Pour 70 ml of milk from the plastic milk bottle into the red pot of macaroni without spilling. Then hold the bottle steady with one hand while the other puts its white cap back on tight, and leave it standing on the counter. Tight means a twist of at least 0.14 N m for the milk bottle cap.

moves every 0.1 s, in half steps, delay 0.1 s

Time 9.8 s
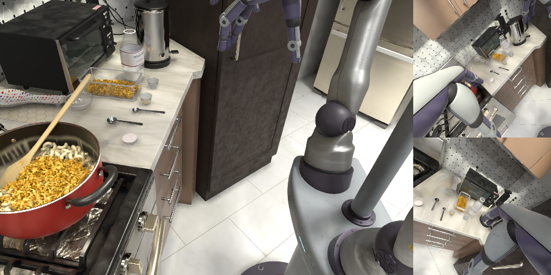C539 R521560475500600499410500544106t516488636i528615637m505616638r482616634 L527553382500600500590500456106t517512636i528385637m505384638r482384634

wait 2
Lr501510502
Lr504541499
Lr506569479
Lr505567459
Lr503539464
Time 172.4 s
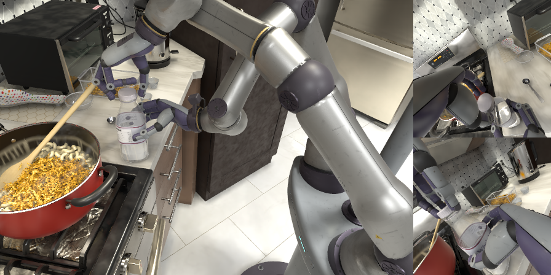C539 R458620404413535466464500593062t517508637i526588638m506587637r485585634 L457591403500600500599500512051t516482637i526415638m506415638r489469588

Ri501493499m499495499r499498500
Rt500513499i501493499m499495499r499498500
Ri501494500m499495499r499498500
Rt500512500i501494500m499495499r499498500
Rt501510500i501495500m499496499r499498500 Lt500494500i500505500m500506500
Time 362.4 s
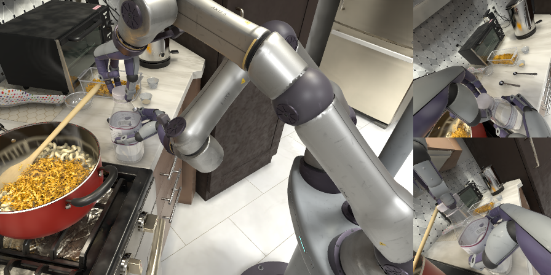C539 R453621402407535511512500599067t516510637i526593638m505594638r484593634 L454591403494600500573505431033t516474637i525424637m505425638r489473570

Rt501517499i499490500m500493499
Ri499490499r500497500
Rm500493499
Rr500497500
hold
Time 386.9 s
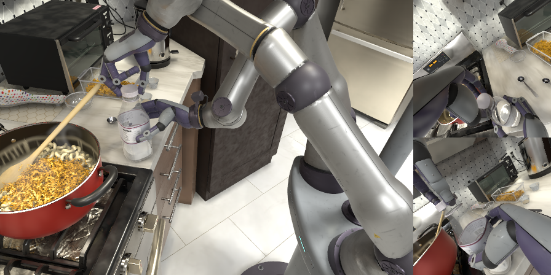C539 R459621404418535455452500587069t517509637i527596638m506594638r484594633 L459590405502600497600498503033t516473637i525424637m505425638r489473570

Lt503475492i500511497m499513495
L500502500t502480495i500509498m499510497
Lt502484496i500507499m499508497
Lt501487497i500505499m499507497
Lt500489498i500505499m499507498
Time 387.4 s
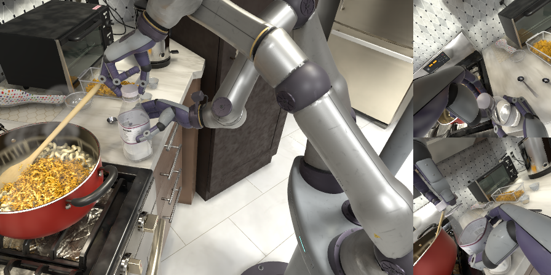C539 R459621404418535455452500587069t517509637i527596638m505594638r484594633 L459590405502600497600498503033t518474637i525423638m506424638r489473570

Lt500490498i500504499m499506498
Lt500491498
Li500503499m500505498
Lt499492499i500503500
Li500502500
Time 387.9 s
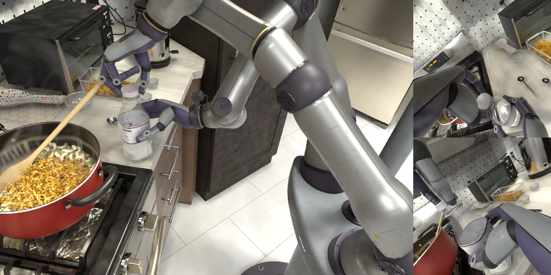C539 R459621404418535455452500587069t517509637i527596638m506594638r484594633 L459591405502600497600498503034t517475637i525423637m506424638r489473570

Lr500499501
Lm500504499
Lt500492498
L500502500500494502500
L500504500500492504500
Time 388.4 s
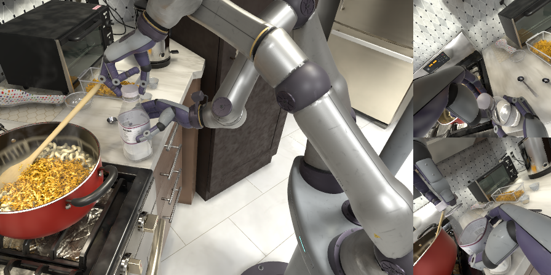C539 R459621404418535455452500587069t517509637i527596638m505594638r484594633 L459591405501600497600499505035t517475637i525423638m505424638r489472571

L502504500500504504500
L502504500500516502500
L500506500500502502500
L500506500500488504500
L500506502500498504500
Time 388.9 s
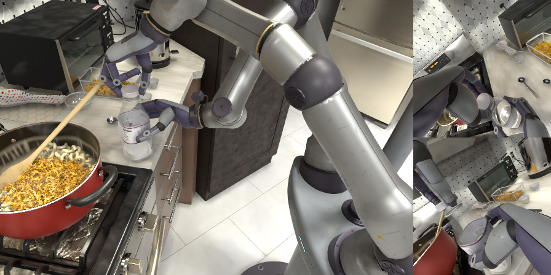C539 R459621404418535455452500587069t517509637i527596638m506594638r484594633 L459591405498600497600502505035t516475637i525423638m505424638r489472571

L500506500500514502500
L500506500500508500500
L500506500500496498500
L500506500500494498500
hold
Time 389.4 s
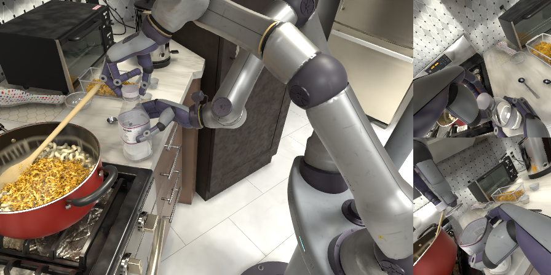C539 R459621404418535455452500587069t517509637i527596638m506594638r484594633 L459591404497600498600503503034t517474637i525423638m505424638r489472571

hold
Rt501502500 L498504502t500495499m500503499r500500501
L498502502t500498500i500501500m500501500r500500501
Lt500501500i500499500m500499500r500500499
L500502500t500501500i500498500m500499500r500500499
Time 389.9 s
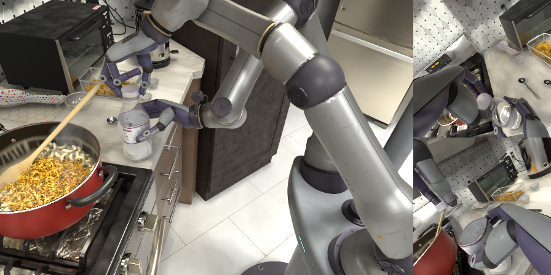C539 R459621404418535455452500587069t517509637i527596638m505594638r484594633 L459591405498600498600503503036t517475637i525422638m506423638r489472572

Lt500502500i500498500m500498500
Lt500502500i500497500m500497500
L500496500t500505500i501494500m500493500r500500503
L500494500t500506500m500493500r500499509
L500492500r500499512
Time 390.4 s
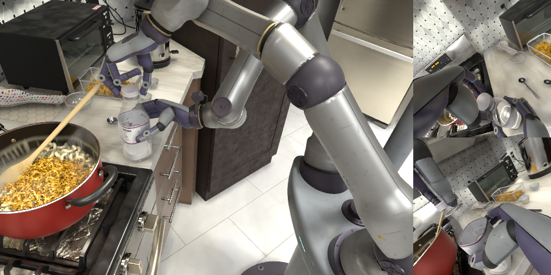C539 R458621404418535455452500587069t517509637i527596638m505594638r484594633 L459590405498600498600502503048t516481637i525416638m506416638r489472575

L500492500r500498511
L500494500i500499500r500498508
Lm500500499
hold
Lr500500501
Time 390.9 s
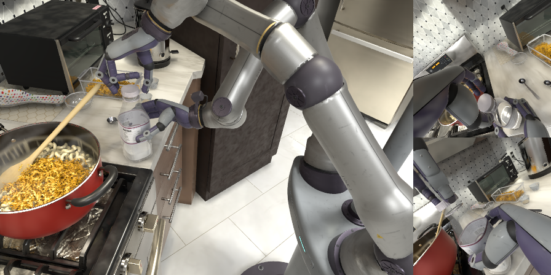C539 R458621404418535455452500587069t517509637i527596638m506594638r484594633 L459589405498600498600502503052t516483637i526414638m505414638r489469587

Lr500500501
hold
Lt500497500i500503500m500502500
Lt500495500i500505500m500504500
Lt500495500m500504500
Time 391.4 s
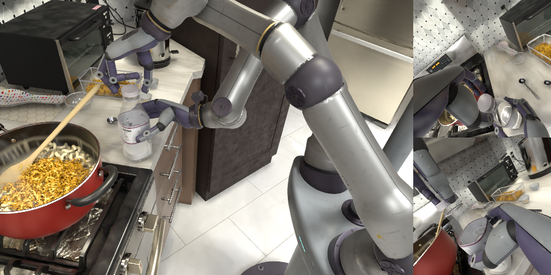C539 R458621404418535455452500587069t517509637i527596638m505594638r484594633 L459589405498600498600502503047t517481637i525417638m506416637r489469588

Lt500495500i500504500m500504500
Lt500496500i500504500m500504500
Lt500496500i500504500m500504500
Lt500496500i500504500m500504500
Lt500501500i500499500m500504500
